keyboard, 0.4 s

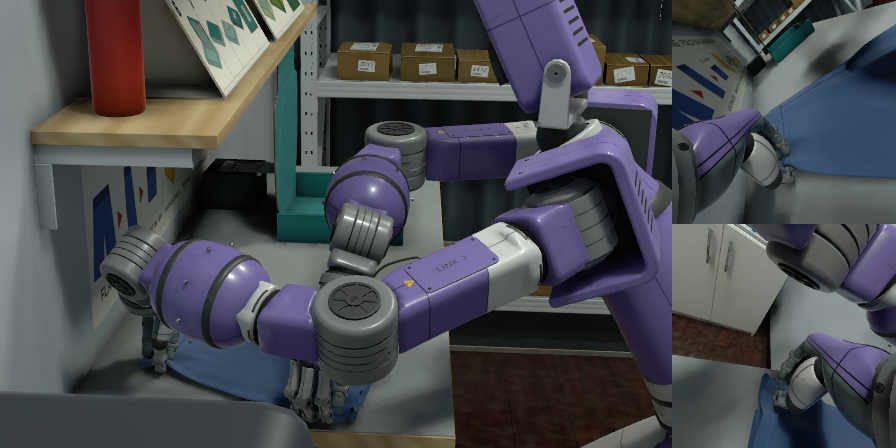R -3 640 1143, 1 100 3, -51 3 -86, 18, tips 15 31 123, 21 63 125, 4 65 125, -12 66 122. L -233 640 1274, -8 99 7, -4 7 -100, 19, tips 15 -31 123, 21 -64 125, 4 -65 125, -12 -66 122. Base. Camera 655, 0 33 94, 100 -1 0

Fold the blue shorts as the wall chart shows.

R> r1 w1 x18 thumb 2 25 -6 index -1 -12 -4 middle 0 -6 -1 ring 0 -5 0 L> x16 thumb 1 -18 -4 index -1 11 -2 middle 1 6 -2 ring 0 6 0
